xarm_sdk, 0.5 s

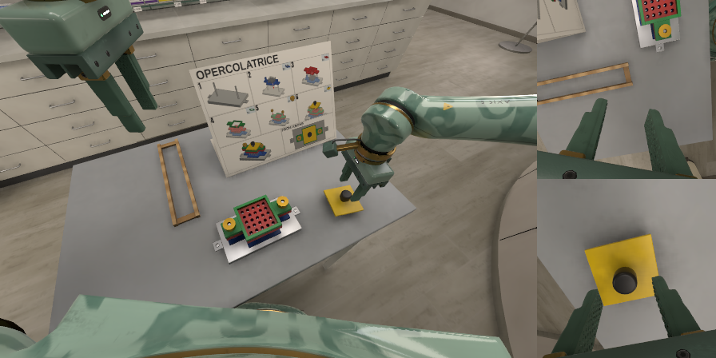R 428 -176 86, -1 -1 -100, 96 29 -1, 51. L 358 202 333, 1 0 -100, -100 -8 -1, 39. Base. Camera 142 6 496, 58 5 -81, 8 -100 0
right.set_servo_cartesian([427.6, -176.5, 85.5, -179.5, 0.2, 106.9])
right.set_gripper_position(396)
left.set_servo_cartesian([357.7, 202.1, 332.6, -179.7, 0.2, -85.5])
left.set_gripper_position(303)
base.move(0.0, 0.0, 0.0)

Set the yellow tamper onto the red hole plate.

right.set_servo_cartesian([427.1, -178.0, 46.5, -179.6, 0.2, 107.6])
left.set_servo_cartesian([357.8, 202.0, 332.6, -179.7, 0.2, -85.5])
base.move(0.0, -0.1, 0.0)
